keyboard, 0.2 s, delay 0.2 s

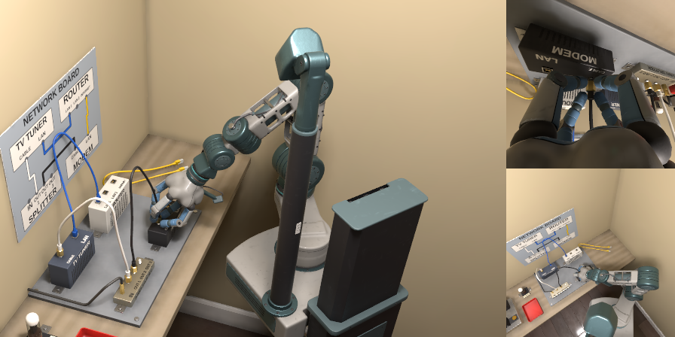R -164 1219 1362, -57 82 -5, -50 -40 -77, 23, tips 0 -21 157, 22 0 157, 0 21 157, -21 0 157. Base. Camera 1312, 4 61 79, 100 -7 0

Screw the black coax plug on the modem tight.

> a1 r1 w1 q23 z3 thumb 0 -1 0 middle 0 1 1 ring -1 0 0
